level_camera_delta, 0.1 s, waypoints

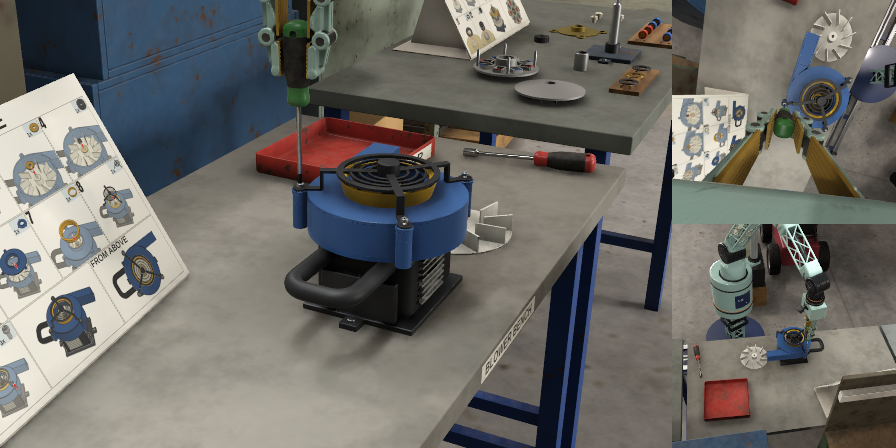R -43 289 1156, 0 100 0, 95 0 -31, 30. Base. Camera 603, 0 40 92, 100 0 0

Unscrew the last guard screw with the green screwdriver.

R500502499500442500470 B500500500
